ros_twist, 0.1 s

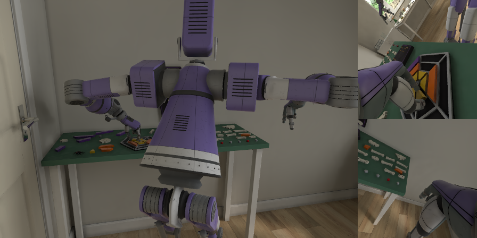R 360 -406 161, 0 0 -100, 98 17 0, 72, tips 15 -12 123, 15 106 124, 6 44 74, -10 40 66. L 283 389 25, 26 4 -97, -15 99 0, 11, tips 15 -29 124, 15 -65 126, 7 -45 65, -10 -42 58. Base. Camera -866 -209 469, 93 27 -25, 28 -96 1

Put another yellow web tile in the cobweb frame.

right_twist: {linear: {x: 0.000, y: 0.000, z: 0.000}, angular: {x: 0.00, y: 0.00, z: 0.00}}
right_gripper: {position: 0.072}
right_thumb: {thumb_x: 0.000, thumb_y: 0.000, thumb_z: 0.000}
right_index: {index_x: 0.000, index_y: 0.000, index_z: 0.000}
right_middle: {middle_x: 0.000, middle_y: 0.000, middle_z: 0.000}
right_ring: {ring_x: 0.000, ring_y: 0.000, ring_z: 0.000}
left_twist: {linear: {x: 0.001, y: 0.004, z: 0.027}, angular: {x: -0.56, y: -0.03, z: 0.01}}
left_gripper: {position: 0.013}
left_thumb: {thumb_x: 0.000, thumb_y: 0.000, thumb_z: 0.000}
left_index: {index_x: 0.001, index_y: -0.010, index_z: 0.001}
left_middle: {middle_x: 0.000, middle_y: 0.000, middle_z: 0.000}
left_ring: {ring_x: 0.000, ring_y: 0.000, ring_z: 0.000}
cmd_vel: {linear: {x: 0.000, y: 0.000}, angular: {z: 0.00}}
